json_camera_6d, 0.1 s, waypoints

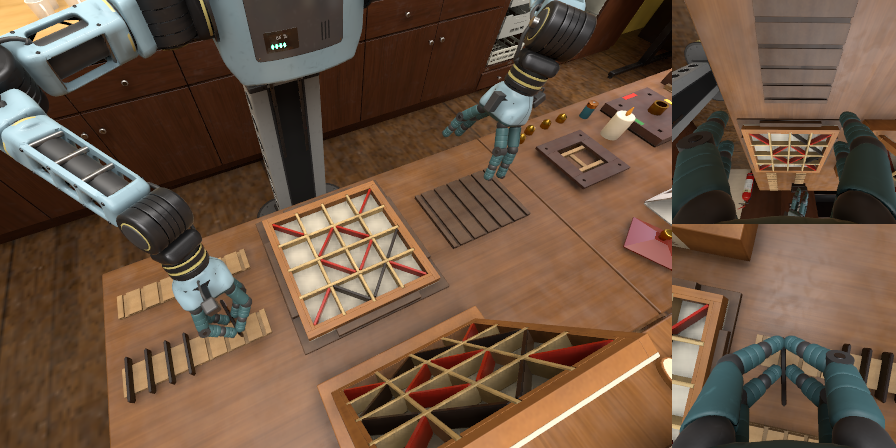R -178 167 544, 26 78 57, -80 50 -32, 0, tips 19 -7 130, 19 7 130, -19 9 131, -19 -10 130. L 277 -147 636, -26 64 73, 42 75 -51, 112, tips 19 66 131, 19 -66 131, -19 -66 131, -19 66 131. Base. Camera 622, -1 -56 -83
{"right": {"position": [-0.178, 0.167, 0.544], "rotation": [0.542, 0.375, -0.752, -0.800, 0.505, -0.325], "gripper": 0.000, "thumb": [0.019, -0.007, 0.130], "index": [0.019, 0.007, 0.130], "middle": [-0.019, 0.009, 0.131], "ring": [-0.019, -0.010, 0.130]}, "left": {"position": [0.277, -0.147, 0.636], "rotation": [0.872, -0.171, 0.459, 0.416, 0.752, -0.511], "gripper": 0.112, "thumb": [0.019, 0.066, 0.131], "index": [0.019, -0.066, 0.131], "middle": [-0.019, -0.066, 0.131], "ring": [-0.019, 0.066, 0.131]}, "base": [0.000, 0.000, 0.000]}

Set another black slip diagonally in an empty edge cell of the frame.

{"right": {"position": [-0.145, 0.152, 0.555], "rotation": [0.628, 0.295, -0.720, -0.714, 0.588, -0.381], "gripper": 0.000, "thumb": [0.019, -0.002, 0.127], "index": [0.019, -0.001, 0.126], "middle": [-0.019, -0.002, 0.126], "ring": [-0.019, 0.002, 0.125]}, "left": {"position": [0.277, -0.147, 0.636], "rotation": [0.873, -0.175, 0.456, 0.416, 0.755, -0.507], "gripper": 0.112, "thumb": [0.019, 0.066, 0.131], "index": [0.019, -0.066, 0.131], "middle": [-0.019, -0.066, 0.131], "ring": [-0.019, 0.066, 0.131]}, "base": [0.000, 0.000, 0.001]}
